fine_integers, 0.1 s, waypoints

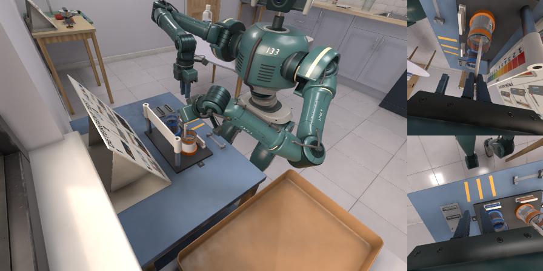R 336 -174 145, 0 0 -100, 9 100 0, 22. L 460 -17 171, -7 -70 -71, 100 -10 0, 7. Base. Camera 818 429 599, -53 -52 -67, -74 67 7
33589,-17404,14541,-1458,-31363,48,2247,45998,-1668,17074,18556,16831,-7721,683,0,0,0

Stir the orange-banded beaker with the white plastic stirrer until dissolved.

33548,-17353,14538,-1454,-31363,55,2247,44290,-1334,17091,18424,16891,-7762,0,-52,31,-1
